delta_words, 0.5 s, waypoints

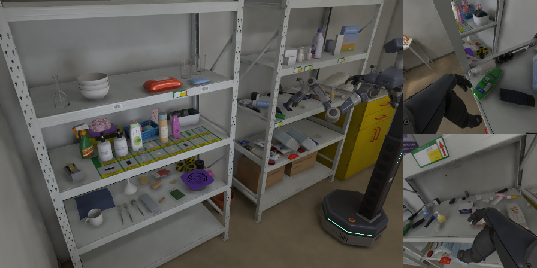R 1297 731 2306, -74 60 -31, -40 -2 92, 72, tips 15 4 124, 23 90 126, 6 90 125, -10 40 66, -21 39 59. L 719 823 2040, -7 92 39, 84 -16 52, 69, tips 15 -6 125, 24 -90 126, 6 -89 125, -10 -40 66, -21 -39 59. Base. Camera 942, 0 47 88, 100 0 0

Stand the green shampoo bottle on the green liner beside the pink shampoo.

R right 0 open 1t500500500i500500500m500500500r500500500l500500499 L left 80 down 33 away 25 tipnear 15 ccw 25 tipright 2 open 5t500503500i500499500m500498500r500500500l500500501 B500500500
